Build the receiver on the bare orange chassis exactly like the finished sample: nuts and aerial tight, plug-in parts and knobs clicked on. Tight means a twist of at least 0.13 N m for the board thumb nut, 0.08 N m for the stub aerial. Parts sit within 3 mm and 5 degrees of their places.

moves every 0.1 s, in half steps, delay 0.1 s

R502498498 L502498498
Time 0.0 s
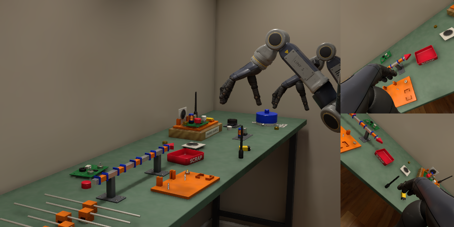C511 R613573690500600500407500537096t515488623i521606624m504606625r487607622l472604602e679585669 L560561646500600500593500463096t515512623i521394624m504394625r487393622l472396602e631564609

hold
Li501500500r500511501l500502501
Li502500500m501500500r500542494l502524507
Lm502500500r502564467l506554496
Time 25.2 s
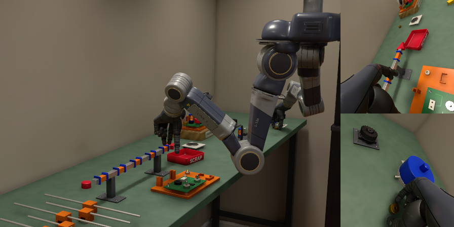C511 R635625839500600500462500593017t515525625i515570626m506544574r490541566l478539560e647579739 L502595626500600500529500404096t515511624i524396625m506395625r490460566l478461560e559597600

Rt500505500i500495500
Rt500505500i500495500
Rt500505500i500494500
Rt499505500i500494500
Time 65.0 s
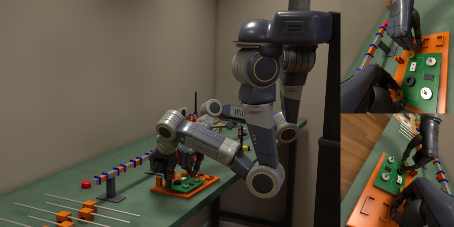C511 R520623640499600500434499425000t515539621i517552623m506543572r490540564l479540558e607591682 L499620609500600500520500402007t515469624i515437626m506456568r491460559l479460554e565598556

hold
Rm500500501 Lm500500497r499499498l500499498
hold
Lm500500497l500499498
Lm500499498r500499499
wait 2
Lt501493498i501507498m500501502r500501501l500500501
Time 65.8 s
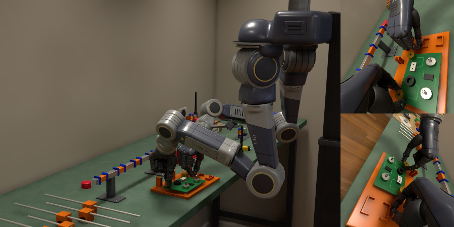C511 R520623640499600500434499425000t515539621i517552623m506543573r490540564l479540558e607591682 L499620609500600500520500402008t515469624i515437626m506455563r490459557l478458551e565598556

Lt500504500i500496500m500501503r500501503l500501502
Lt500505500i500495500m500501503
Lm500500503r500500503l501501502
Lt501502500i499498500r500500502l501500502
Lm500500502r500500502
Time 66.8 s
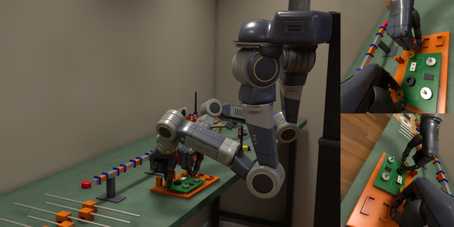C511 R520623640499600500434499425000t515539621i517552623m506543573r490540564l479540558e606591682 L499619609500600500520500402007t516469624i515437626m507456569r490460562l478459555e565598556

Lt497486496
Lt497485496i503516495m500500501
Li503516495
Lt498484496i504517495
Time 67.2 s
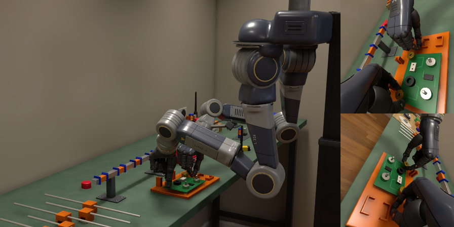C511 R520623640499600500434499425000t515539621i517552623m506543573r490540564l479540558e606591682 L499619609500600500520500402006t513468624i517437626m507456570r490459563l478459556e565598556

Lt498483496
Lt499482496i503517494r500501501
Lt500482496i500518494
hold
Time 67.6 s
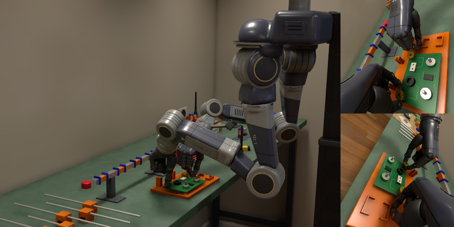C511 R520623640499600500434499425000t515539621i517552623m506543573r490540564l479540558e606591682 L499619609500600500520500402001t506464624i525440626m507456570r490460563l478459556e565598556

Lt497499500i503502500
Lt495502500i504499500
Lt496503500i505498500
Lt500505500i500496500
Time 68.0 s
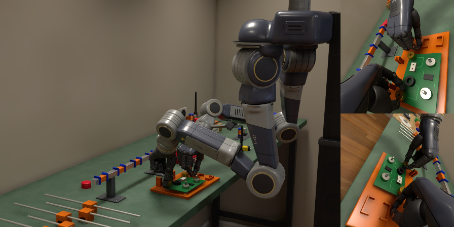C511 R520623640499600500434499425000t515539621i517552623m506543573r490540564l479540558e607591682 L499619609500600500520500402002t500465624i529440626m507456570r490460563l478459556e565598556

Lt507507500i493493500
Lt514507500i487493500
Lt514505500i487495500
Lt509499499i492502499
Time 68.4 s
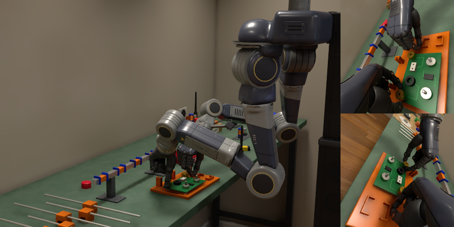C511 R520623640499600500434499425000t515539621i517552623m506543573r490540564l479540558e607591682 L499619609500600500520500402013t512472624i518433626m507456570r490460563l478459556e565598556

Lt504490498i498511498
Lt502484496i502517496
Lt498485497i503517496
hold
Lt498486496
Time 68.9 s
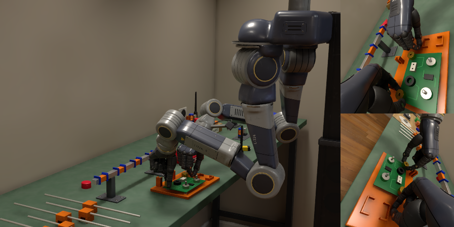C511 R520623640499600500434499425000t515539621i517552623m506543573r490540564l479540558e607591682 L499619609500600500520500402007t515468624i516437626m507456570r490460563l478459556e565598556

Lt498485496i503516495
Lt498484495
Lt498483496i504517494
Lt499482496
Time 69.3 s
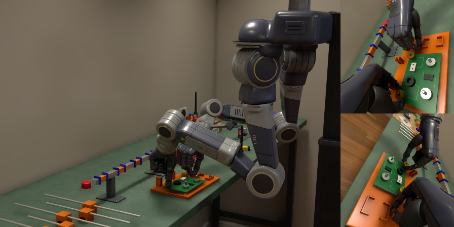C511 R520623640499600500434499425000t515539621i517552623m506543573r490540564l479540558e606591682 L499619609500600500520500402006t511468624i519437626m507456570r490460563l478459556e565598556

Li502518495
Lt502483497
Lt496498500i503504500
Lt496501500i504501499
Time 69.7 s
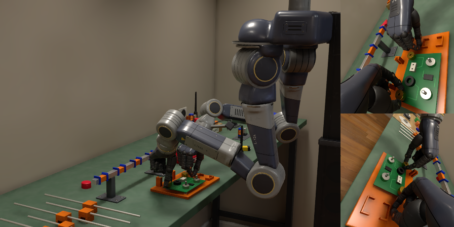C511 R520623640499600500434499425000t515539621i517552623m506543573r490540564l479540558e606591682 L499619609500600500520500402000t504464624i525441626m507456570r490460563l478459556e565598556

Lt495502500i505499499
Lt499504500i502497499
Lt504507500i495494500
Lt512508500i489493500
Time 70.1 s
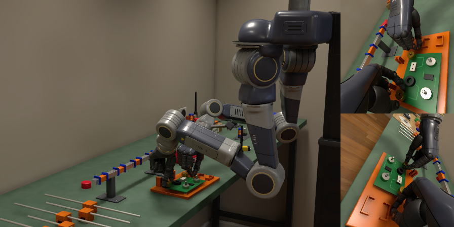C511 R520623640499600500434499425000t515539621i517552623m506543573r490540564l479540558e607591682 L499620609500600500520500402004t500466624i530439625m507456570r490460563l478459556e565598556

Lt515506500i486494500
Lt512501500i491499500
Lt506493499i496507499
Lt502486497i501515497
